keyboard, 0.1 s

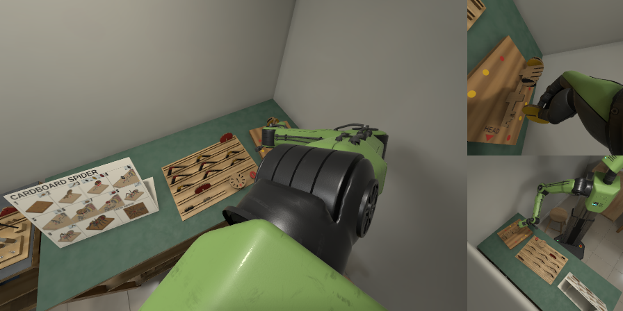R 246 685 520, 65 76 3, -5 0 100, 2, tips 15 38 125, 24 54 125, 7 55 125, -10 43 56. Base. Head -52 58. Camera 872, 0 85 53, 100 0 0

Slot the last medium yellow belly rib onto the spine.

> a4 r3 w21 q2 x1
